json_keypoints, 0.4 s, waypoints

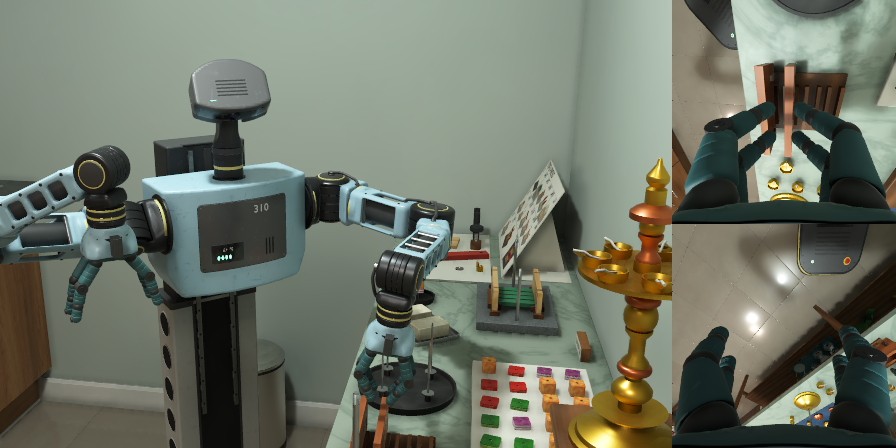R 319 -328 294, 0 0 -100, 0 100 0, 112, tips 19 -66 131, 19 66 131, -19 66 131, -19 -66 131. L 525 63 116, -7 -9 -99, 65 75 -12, 17, tips 19 17 131, 19 -17 131, -19 -17 131, -19 17 131. Base. Camera 1492 -631 776, -81 50 -29, 53 85 0
{"right": {"points": [319.7, -328.5, 414.3, 319.5, -394.2, 294.2, 319.5, -262.5, 294.4], "thumb": [18.6, -65.9, 131.1], "index": [18.6, 65.7, 131.2], "middle": [-18.6, 65.7, 131.2], "ring": [-18.6, -65.7, 131.2]}, "left": {"points": [533.9, 73.9, 234.8, 537.1, 76.9, 113.4, 512.7, 49.0, 117.8], "thumb": [18.6, 16.6, 130.6], "index": [18.6, -16.9, 130.7], "middle": [-18.6, -16.7, 131.3], "ring": [-18.6, 16.6, 130.9]}, "base": [0.0, 0.0, 0.000]}

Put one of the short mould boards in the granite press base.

{"right": {"points": [319.7, -328.3, 414.4, 319.4, -394.0, 294.3, 319.4, -262.3, 294.5]}, "left": {"points": [549.3, 64.2, 205.7, 552.3, 67.3, 84.3, 528.3, 39.2, 88.7], "thumb": [18.6, 16.7, 130.5], "index": [18.6, -16.2, 130.6], "middle": [-18.6, -16.8, 131.2], "ring": [-18.6, 16.2, 130.8]}, "base": [-0.1, 0.1, 0.000]}
